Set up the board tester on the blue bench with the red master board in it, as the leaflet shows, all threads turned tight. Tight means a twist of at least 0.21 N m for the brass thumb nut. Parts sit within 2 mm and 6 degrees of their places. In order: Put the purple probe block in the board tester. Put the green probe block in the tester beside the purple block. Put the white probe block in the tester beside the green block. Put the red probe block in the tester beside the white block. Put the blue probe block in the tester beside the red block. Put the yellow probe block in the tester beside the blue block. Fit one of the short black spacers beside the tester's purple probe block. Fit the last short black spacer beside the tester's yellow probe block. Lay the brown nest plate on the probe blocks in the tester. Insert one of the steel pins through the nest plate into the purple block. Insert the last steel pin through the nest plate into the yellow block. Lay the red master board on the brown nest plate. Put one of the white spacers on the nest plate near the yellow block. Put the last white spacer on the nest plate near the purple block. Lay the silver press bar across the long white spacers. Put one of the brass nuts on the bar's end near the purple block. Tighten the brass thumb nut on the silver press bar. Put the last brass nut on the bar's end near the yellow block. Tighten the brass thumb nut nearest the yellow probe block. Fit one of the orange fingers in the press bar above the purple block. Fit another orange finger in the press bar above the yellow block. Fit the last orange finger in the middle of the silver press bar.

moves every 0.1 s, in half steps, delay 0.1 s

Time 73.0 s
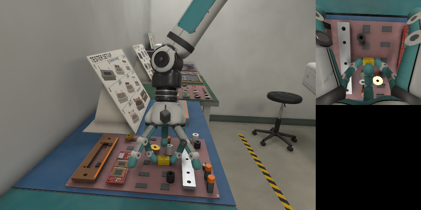C519 R506576361498595469445525580093t500381627i610464630m514519647r513483593l478493647e571436383

Rm498496498l504501498
Rm497496498
Rm496497498l503502498
hold
hold
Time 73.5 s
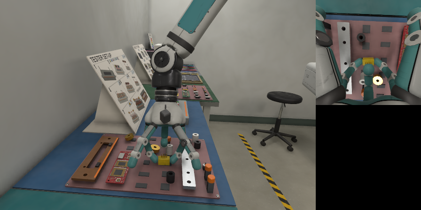C519 R506576361498595469445525580092t500381627i610464630m513517646r513483593l479492646e571436383

R503476503
R502454504
R504432514
R508422531
R512430563
